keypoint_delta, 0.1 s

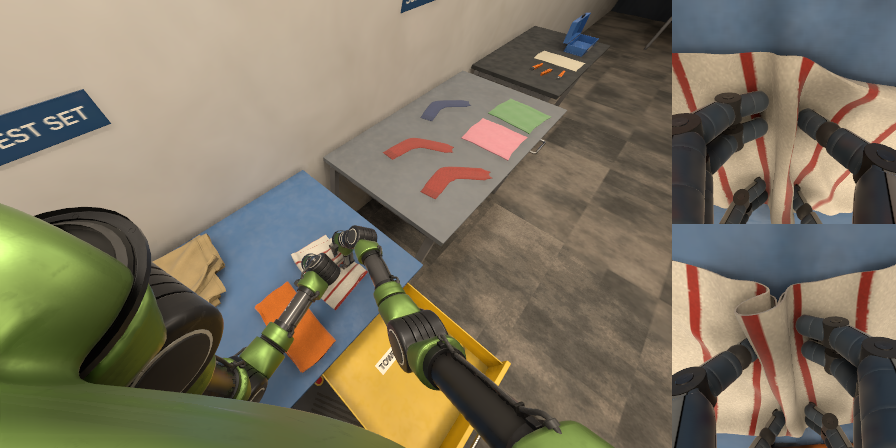R 16 896 456, -8 100 -6, 67 0 -74, 22, tips 0 -20 145, 12 18 145, -12 21 147. L -66 897 380, 7 99 7, -67 0 74, 21, tips 0 19 143, 12 -20 144, -12 -19 145. Base. Head 20 55. Camera 1714, 0 82 57, 100 0 0

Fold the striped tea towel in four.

R499504502510501487490500509t500512496i500492498m500489497 L498502503513500484484500516t500476488i500522492m500521492 B500500500
